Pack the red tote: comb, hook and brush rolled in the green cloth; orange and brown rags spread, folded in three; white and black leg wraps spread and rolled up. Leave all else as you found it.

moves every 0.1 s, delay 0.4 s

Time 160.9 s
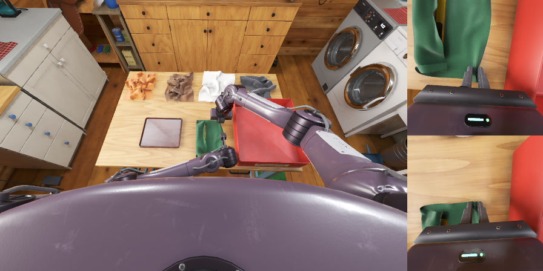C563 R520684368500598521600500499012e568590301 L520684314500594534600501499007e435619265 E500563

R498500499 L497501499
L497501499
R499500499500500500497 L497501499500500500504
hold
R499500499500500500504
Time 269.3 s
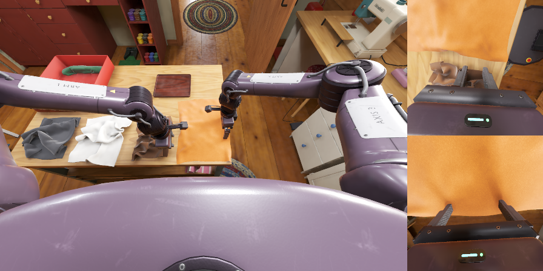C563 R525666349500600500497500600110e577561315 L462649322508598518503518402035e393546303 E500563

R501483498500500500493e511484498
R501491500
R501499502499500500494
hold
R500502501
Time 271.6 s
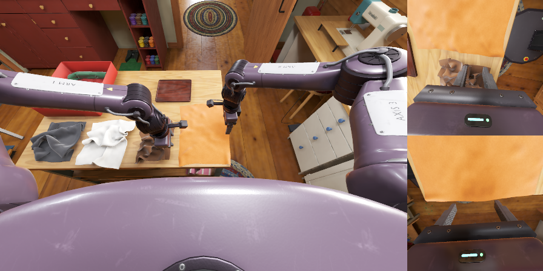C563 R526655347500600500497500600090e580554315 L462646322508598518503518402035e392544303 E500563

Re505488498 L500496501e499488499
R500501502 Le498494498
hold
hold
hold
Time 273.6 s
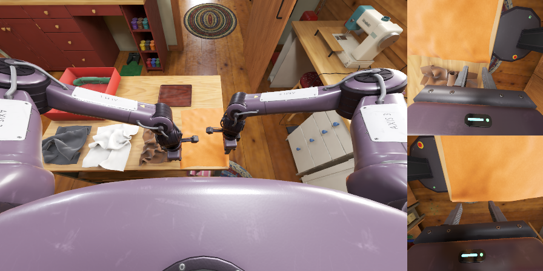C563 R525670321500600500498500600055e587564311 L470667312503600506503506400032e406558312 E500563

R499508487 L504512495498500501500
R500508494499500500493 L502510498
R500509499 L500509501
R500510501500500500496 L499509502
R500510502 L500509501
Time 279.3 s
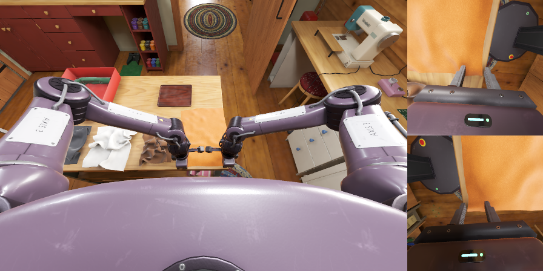C563 R524685308500600500498500600044e584573309 L473685307500600500503500400044e415570313 E500563

R500504501500500500495 L500503501500500500494
R500503502
R500503502499500500493 L499503502499500500493
R500503503 L499503503
R500503504 L500503503500500500493
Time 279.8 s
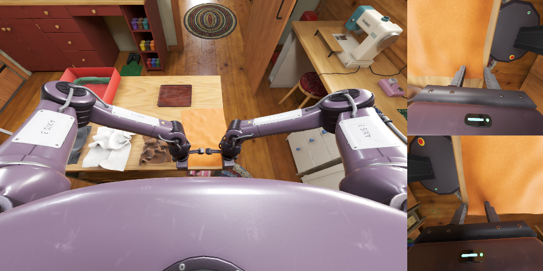C563 R524688308500600500498500600044e584575309 L473688307500600500503500400044e416572313 E500563

R499503503500500500493 L500503504500500500500
L500503503499500500493
R500503502499500500493
R500503503 L500503502500500500493
R500503503500500500493 L499503503
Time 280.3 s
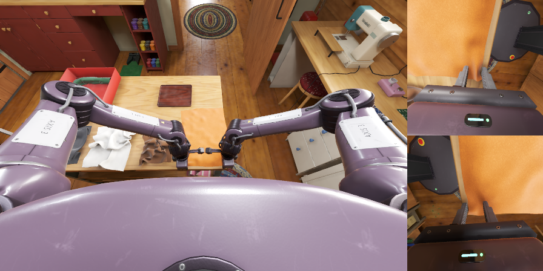C563 R524688309500600500498500600030e583575309 L473688308500600500503500400030e416572313 E500563

L499503502499500500494
R500503502500500500494 L500503503
R500503503 L500503503500500500496
R500503503499500500497 L500503503
L499503503500500500497
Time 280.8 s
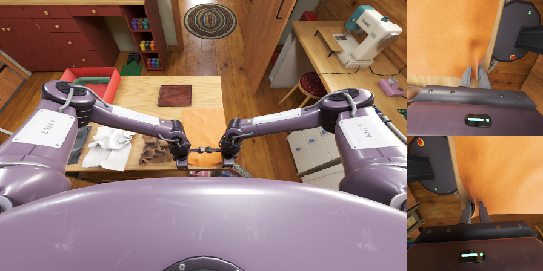C563 R524688310500600500498500600015e583575309 L473688309500600500503500400011e416572313 E500563

R500504504500500500497 L499503504
L500503504
L500503503
hold
L500503502500500500504
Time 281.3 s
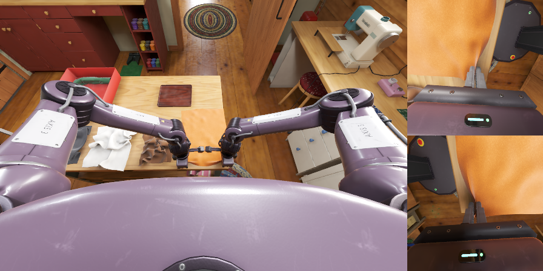C563 R524688311500600500498501600003e583575309 L473688310500600500503500400002e416572314 E500563

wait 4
R501500502 L500500501
R500496500 L499496500
R499492499501500500500 L499491499501500500500
R498488498e505491501 L499487497
R498484497502500500500e506489501 L499484496501500500500
R499481496502500500500e506489500 L498482497502500500500
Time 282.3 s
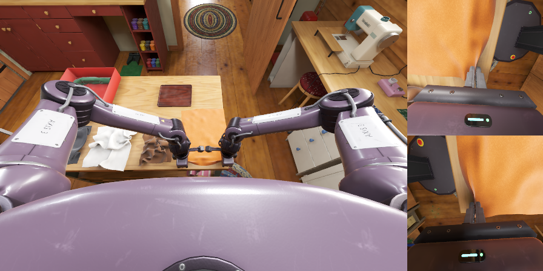C563 R524687311500600500498500600003e584574309 L473687310500600500503500400002e416571313 E500563

R499480498502500500500 L498481498502500500500
R498481498 L499481498502500500500
R498481498501500500500 L498481499
R498481499502500500500 L498481499501500500500
R498481500502500500500 L498481499502500500500
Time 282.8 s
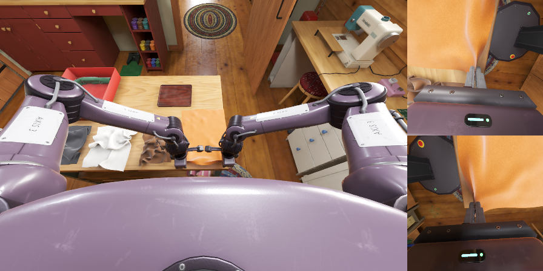C563 R524678309500600503498497600002e586569309 L472678308500600503503503400002e411566313 E500563

R498481499502500500500 L498481499502500501500e497487501
R498480500 L498480500502500501500e498484502
R499481500502500499500 L498480500
R499481500 L498481500501500500500
R498481500502500500500e499485503 L498481501502500500500
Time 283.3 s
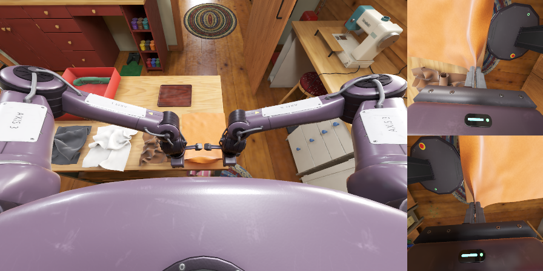C563 R523666307499600507498493600002e589563310 L471666306500600507503507400002e408559313 E500563

R498480501 L498480501502500500500
R499481501501500500500 L499481501502500500500
R499483501502500500500e497484503 L499483501
R499486501e494478505 L499486501501500501500
R499490501e495484504 L499490501
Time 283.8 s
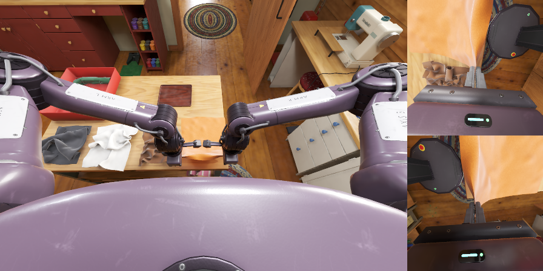C563 R521653307500599511498489599002e589557311 L470653306500599511503511401002e405552312 E500563

R499493501500500500500e497491502 L499493501501500500500
hold
L500501501
hold
hold
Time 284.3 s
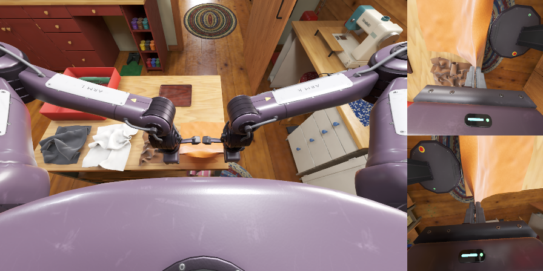C563 R521645306499599513498487599002e588549312 L470645305499599513503513401002e404547311 E500563

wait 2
R502512502499500500500 L501513502498500500500
R503523503497500499500 L502524503496500500500
R503527504495500500500 L503527504495500500500
R503527503495500500500 L503527503495500500500
R503527503496500500500 L502527502496500500500
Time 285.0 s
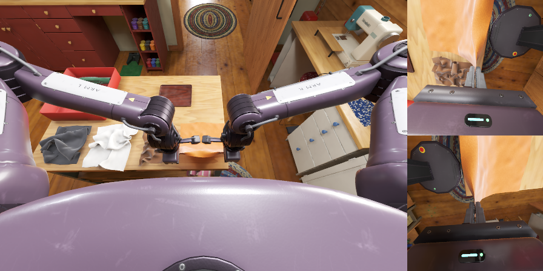C563 R521646307500599513498487599002e588550312 L470646305499599513503513401002e404548312 E500563

R503527502496500500500 L502526502496500499500e504511501
R503527502495500500500 L502526502495500499500e506511501
R503525504496500500500 L502525504496500500500e506510502
R501518509497500500500 L501518509498500500500e503506501
R500511513 L500511514e501503500
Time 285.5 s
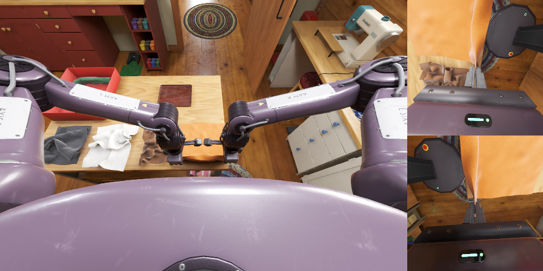C563 R523661307500600504498496600002e588558311 L471660306500600504503504400002e407556312 E500563

R500508516500500500500 L499508516
R500508516 L499508515
R499509515 L500509515
R499510514e496499502 L500510515
R500511514 L499511515
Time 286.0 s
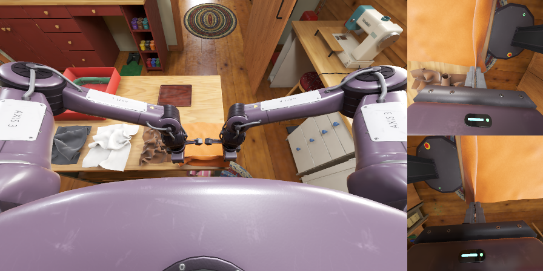C563 R524669312500600499498501600002e586562311 L471668311500600500503500400002e409560313 E500563

R500511514 L499512514
R499512513 L500512513
R499513513 L500513512
R500513512 L499514512
R500514511 L500514511
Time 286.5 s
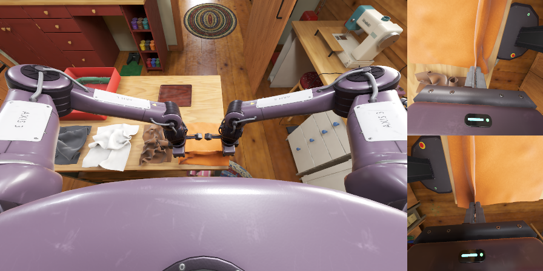C563 R523673319500600500498500600002e583563312 L471673318500600500503500400002e412562314 E500563

R500515510 L500514510
R500515509 L499515509
R500516508 L500516509
R499515507500500500515 L500515507499500500515
R500510506 L499510505
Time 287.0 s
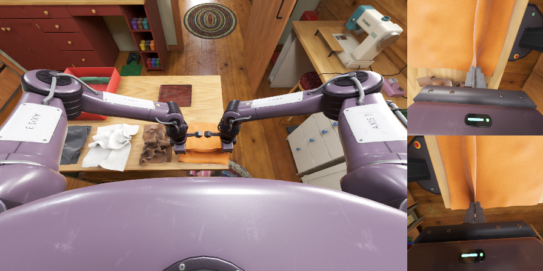C563 R523680325500600500498500600002e580567313 L471680324500600500503500400002e415566314 E500563

hold
R500502501
hold
hold
hold
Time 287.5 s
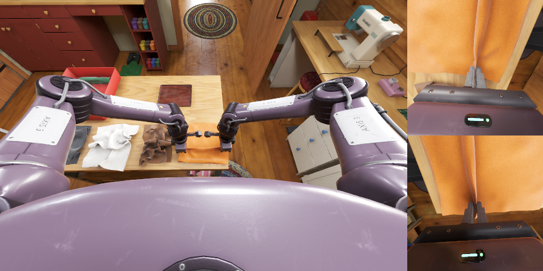C563 R523685328500600500498500600017e577570313 L471685327500600499503499400008e417569314 E500563

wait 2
R499503504 L500503504
R499504507 L500504507
R500505509 L501505509
R500504510 L501504509
R500503511 L500503511e500495501
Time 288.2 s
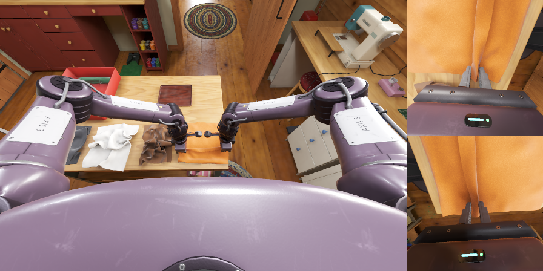C563 R523685328500600500498500600017e577570313 L471685327500600499503499400017e417569314 E500563

R499502512 L499502512
R499502512 L499502513
R499503512 L500502513
R500502513 L500502513
R500502513 L499502513
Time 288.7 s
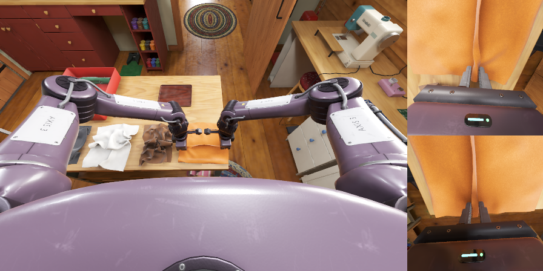C563 R523687333500600500498500600017e575571313 L471687332500600499503499400017e419569315 E500563

R500502513 L500502512
R499501514500500500509 L500501514501500500509
R499496521501500500500e499490503 L499496520502500500500
R499491527502500500518 L499491527502500500518
R499488530503500500500 L499488530503500500500
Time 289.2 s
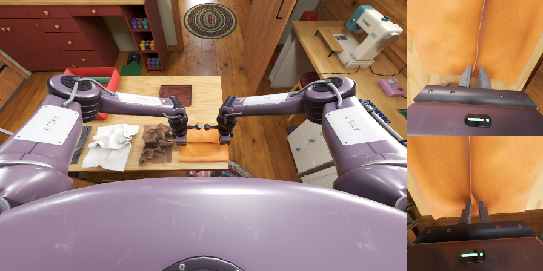C563 R523687340500600500498500600018e572571314 L471687339500600499503499400017e422570315 E500563

R499488530503500500526 L500488530503500501509
R500488530503500500500 L500488529503500501500e503486504
R499489527503500500500 L499489528503500500500
R499494518 L499493518
hold
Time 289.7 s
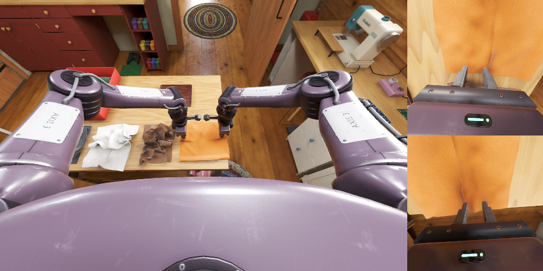C563 R523681353500600504498496600044e568568316 L470681351500600504503504400043e424567316 E500563

R499502502 L500502502
hold
R500503502 L500503503
R500507507 L500507507499500500500
R501510512499500500500 L499510511
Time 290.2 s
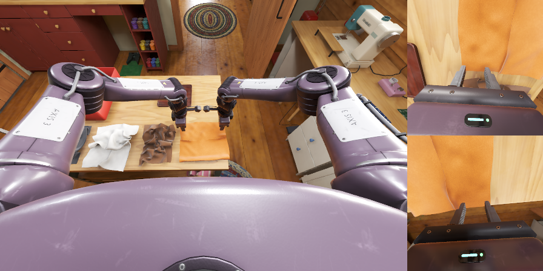C563 R522677360500600506498494600044e566566316 L470677358500600507503507400043e426564317 E500563

R501512514498500500500 L498512512498500500500
R501512514498500500497 L498512512
R501513514 L498512513499500500500
R501512514499500500500 L499512513499500500500
R500512510 L500511509
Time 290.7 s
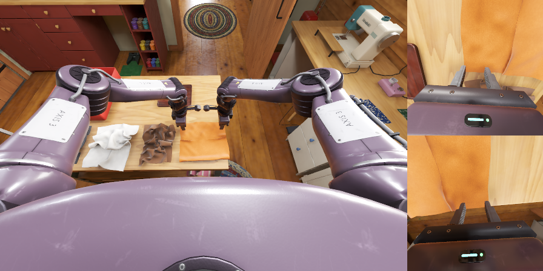C563 R523680363500600505498495600044e562569317 L470680362500600505503505400043e430567317 E500563

R500511506 L500511504
R501511502 L499511502
R500510503 L500510503
R500511504 L500510502
R500511503 L500510502
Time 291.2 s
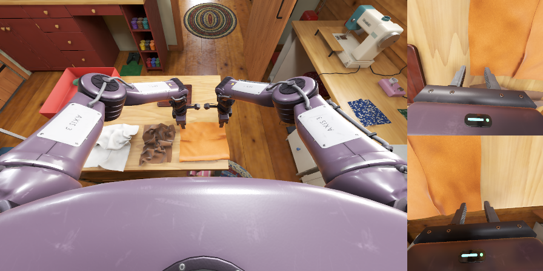C563 R523685367499600503498497600041e554574315 L469685365500600503503503400043e436572317 E500563

R500508503 L500507503
R500507503500500499495 L500506503499500501493
R500507502 L500506502
R500507502499500500493
R500507501 L500506501
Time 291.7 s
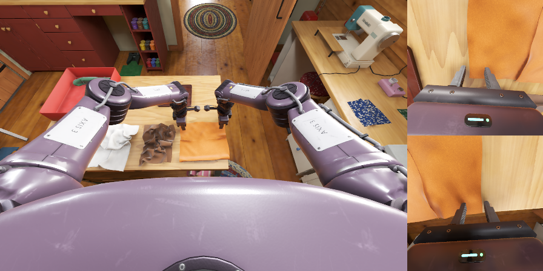C563 R523688368500600504498496600041e552576315 L469687366500600504503504400043e438574317 E500563

R500506501500500500493
R500506501500500500492 L500505501500500500493
R500506502501500500493
L501505501501500500493
R500506502500500500493
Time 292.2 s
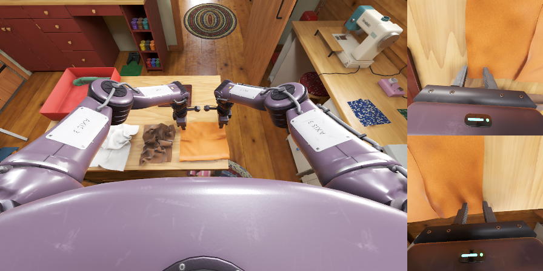C563 R523688367500600503497497600028e551576315 L469688366499600503503503400036e439574317 E500563

L500505501500501500493
R500506502500500500496
R500506501 L500505501500500500494
R500506501500500500497
R500506500 L500505501500500500497
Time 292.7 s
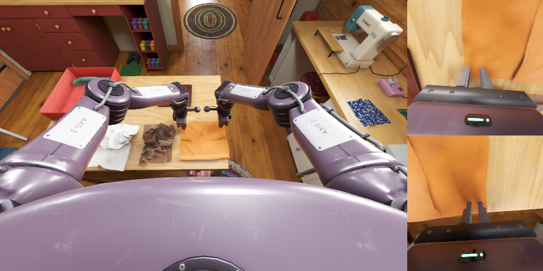C563 R523688367500600503497497600014e553576315 L469688365500600503503503400015e437574317 E500563

R500506501500500500497 L500505500
R500506501 L500505501500500500497
R500506501 L500505501
L500505501
hold
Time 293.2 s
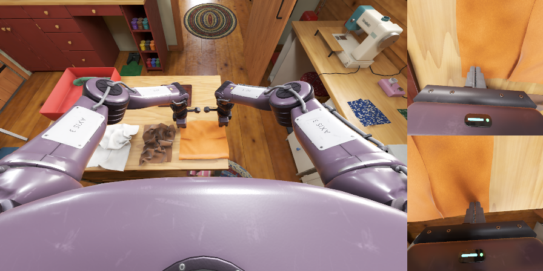C563 R523688366500600503497497600000e554576315 L469688364500600504502504400001e436573317 E500563

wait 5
R500502501 L500502501
R500499500 L500498501
R500496502 L500495502
R500494502 L500494502
hold
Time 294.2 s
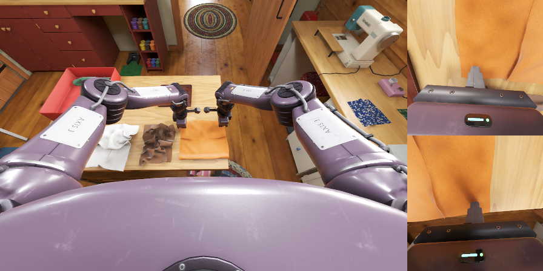C563 R523688365500600504497496600000e555575315 L469688363500600504502504400000e435573317 E500563

R500501502
L501502502499500500500
hold
hold
L500503502
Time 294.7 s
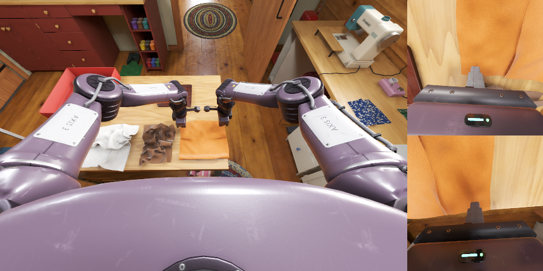C563 R523685364500600504497496600000e557573316 L469685363500600504502504400000e433571317 E500563

hold
L500504503
hold
hold
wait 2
R500502502e510493503 L500502502e489494502
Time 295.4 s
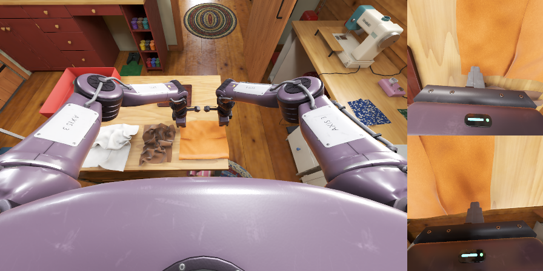C563 R523685364500600503497497600000e557573316 L469685363500600503502503400000e434571317 E500563

Re513494504 Le486495502
R500502502e516498503 Le484498502
Re517500503 Le484500502
Re516501502 Le484500501
Re515501502 Le485501501
Re514500501 Le487500500
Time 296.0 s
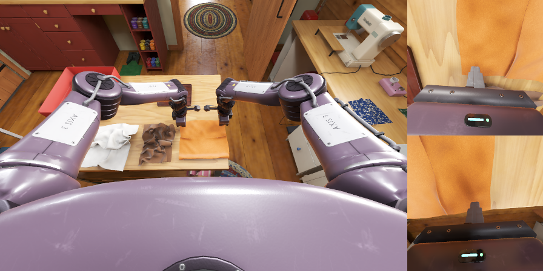C563 R523682364500600504497496600000e559570317 L469682363500600503502503400000e432569317 E500563

R500503502e512500501 Le488500500
L500503502
hold
hold
hold
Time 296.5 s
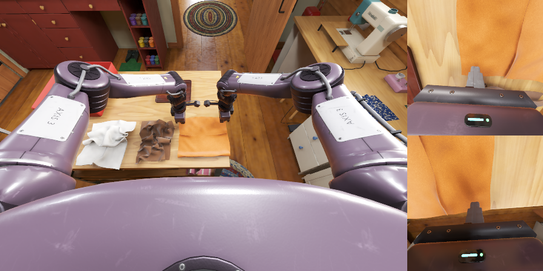C563 R523673364500600504497496600000e563565317 L469673363500600503502503400000e429563318 E500563

R500503505498500500515 L500502505498500500515
R499502509497500500529 L500501508497500500529
R499502511496500500500 L500501510497500500500
R499503510496500500540 L500502510497500500540
R500503510496500500540 L500502509497500500532
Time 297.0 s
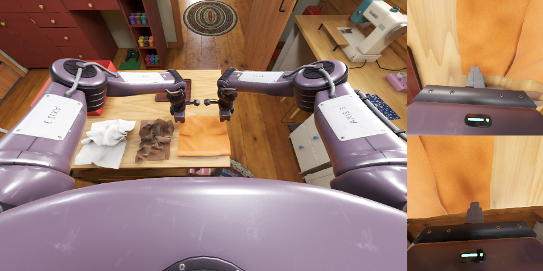C563 R523672365500600502497498600000e562564318 L469672363500600502503502400000e429563318 E500563

R500502510497500500532 L499501509497499500500
R499502508
L501502504499500500500
R500503503
hold
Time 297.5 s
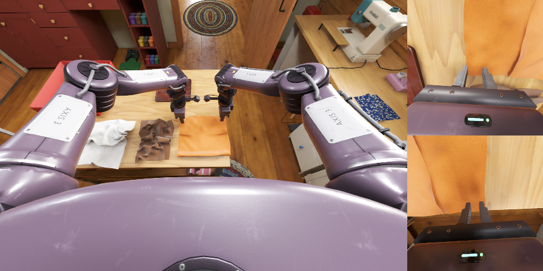C563 R523672369500600496497504600033e553566317 L469672367500600497503497400044e436564318 E500563

hold
hold
R497506505 L499506503
R495508507 L499508504
R496510506 L500510504
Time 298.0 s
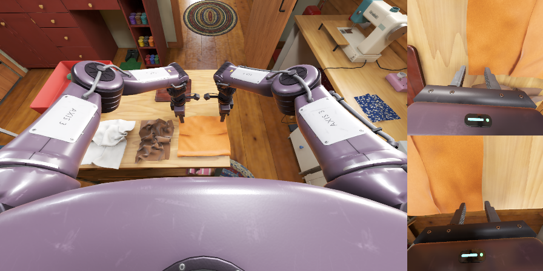C563 R523672369500600496497504600044e552567317 L469671368500600496503496400044e437564318 E500563

R499511505 L500510503
R500511503 L501510502
R500510503 L500509503
L500507503
R500506504499500499495 L500505502499501501495
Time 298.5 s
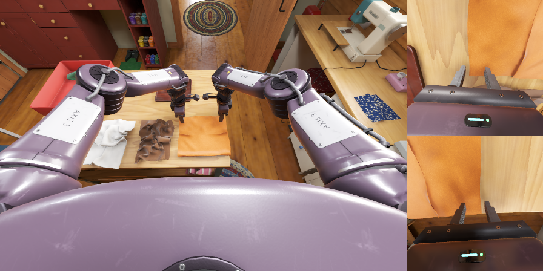C563 R522674370500600496497504600044e548569316 L469674368500600496503496400044e439567318 E500563

R500506503
R500506502499500500493 L500505501499500500493
hold
R500506501499500500493 L500505499499500500493
R500506500
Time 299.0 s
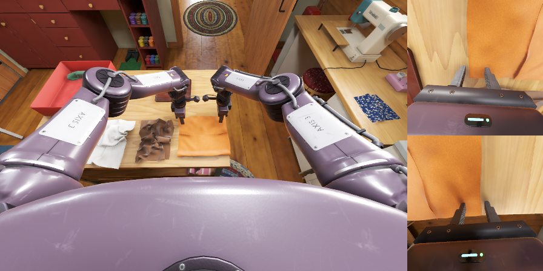C563 R522676371500600496497504600044e546571316 L469676368500600496502496400044e440568318 E500563

R500505499499500500493 L500505499499500500493
R500505499 L501505499
R500505501499500500493 L501505500499500500493
R500505502 L500505500
R500505503499500500493 L500505501500500500493
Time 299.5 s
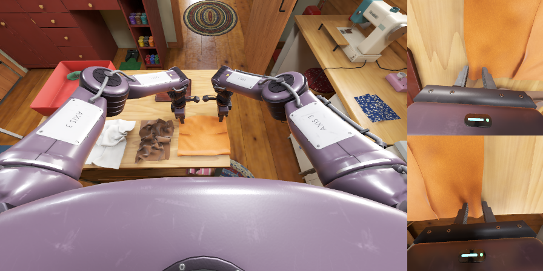C563 R522676370500600496497504600026e548570316 L469676367500600496502496400025e439567318 E500563

R500505502
R500505502500500500496 L500505502500500500496
R500505501 L500505501
R500505502499500500497 L500505501499500500497
R500505502 L500505500
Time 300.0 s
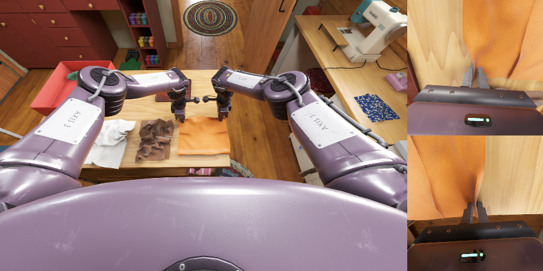C563 R522676369500600495497505600011e548570317 L469675367500600496502496400011e438567318 E500563

R500505501
L500505500
hold
R500505503500500500504 L500505501500500500504
hold
